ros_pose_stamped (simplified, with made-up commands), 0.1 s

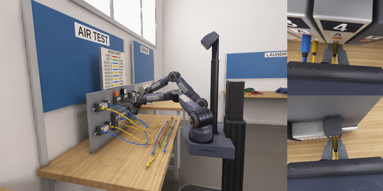R 672 -345 135, 53 0 -85, 1 -100 0, 12. L 671 -73 98, 54 0 -84, 0 -100 0, 12. Base. Camera 98 1299 511, 29 -95 -14, -96 -29 -3
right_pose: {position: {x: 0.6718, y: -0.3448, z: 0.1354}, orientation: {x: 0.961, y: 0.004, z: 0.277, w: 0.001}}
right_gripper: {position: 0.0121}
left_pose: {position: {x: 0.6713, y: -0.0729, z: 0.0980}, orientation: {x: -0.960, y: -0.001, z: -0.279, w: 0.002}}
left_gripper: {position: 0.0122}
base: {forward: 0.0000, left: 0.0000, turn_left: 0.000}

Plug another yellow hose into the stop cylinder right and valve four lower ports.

right_pose: {position: {x: 0.6701, y: -0.3450, z: 0.1360}, orientation: {x: 0.961, y: 0.004, z: 0.277, w: 0.001}}
right_gripper: {position: 0.0261}
left_pose: {position: {x: 0.6716, y: -0.0728, z: 0.0979}, orientation: {x: -0.959, y: -0.002, z: -0.282, w: 0.002}}
left_gripper: {position: 0.0262}
base: {forward: 0.0001, left: -0.0001, turn_left: 0.000}
